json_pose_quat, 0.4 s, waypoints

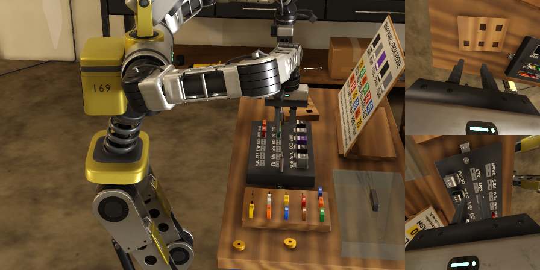R 410 -83 125, 1 1 -100, -99 13 0, 26. L 460 327 168, 0 0 -100, -13 -99 0, 39. Base. Camera 160 -1653 913, 2 89 -46, 100 -2 0
{"right": {"position": [0.410, -0.083, 0.125], "rotation": [0.005, -0.658, 0.753, 0.001], "gripper": 0.026}, "left": {"position": [0.460, 0.327, 0.168], "rotation": [0.001, -0.998, 0.066, 0.000], "gripper": 0.039}, "base": [0.000, 0.000, 0.000]}

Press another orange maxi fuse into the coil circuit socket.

{"right": {"position": [0.451, -0.230, 0.123], "rotation": [0.003, -0.658, 0.753, -0.001]}}
